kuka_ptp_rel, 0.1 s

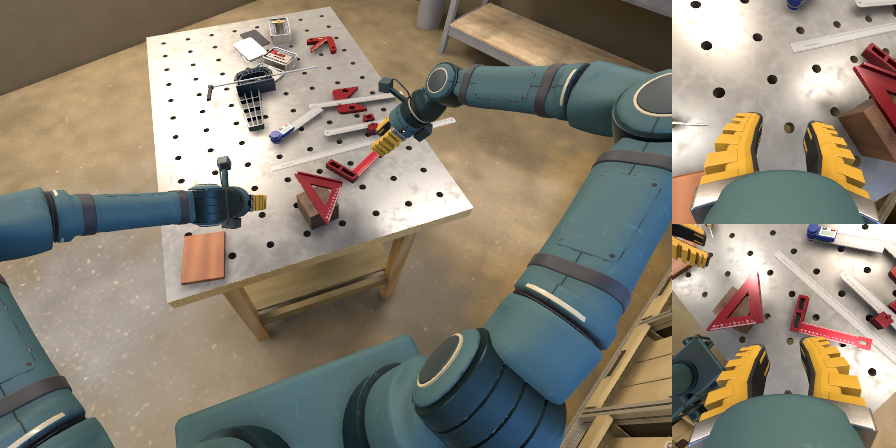R joints 59 48 52 95 -31 40 121, 599 -319 186, 32 47 -82, 82 -57 -1, 36. L joints 25 66 40 109 45 -35 83, 614 18 79, 56 -31 -77, -44 -90 4, 46. Torso joints 147. Camera 76 -23 731, 52 -18 -84, -33 -94 0

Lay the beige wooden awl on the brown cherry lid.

R: GRIP(34.6)
L: PTP_REL {A1 -0.15, A2 0.04, A3 0.12, A4 -0.47, A5 1.20, A6 -2.46, A7 2.06}
L: GRIP(44.6)
